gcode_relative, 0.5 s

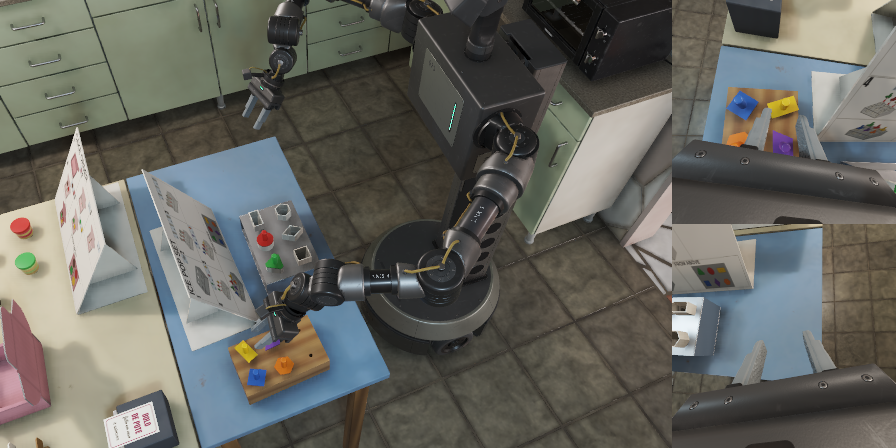R 579 -292 186, 56 17 -81, 28 -96 0, 52. L 755 371 137, 61 -5 -79, -8 -100 0, 35. Camera 819 1013 1501, -21 -53 -82, -94 35 2

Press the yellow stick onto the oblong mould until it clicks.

T2 G91 G1 X25.6 Y-4.1 Z-31.2 A0.0 B0.0 C0.5 S35.4
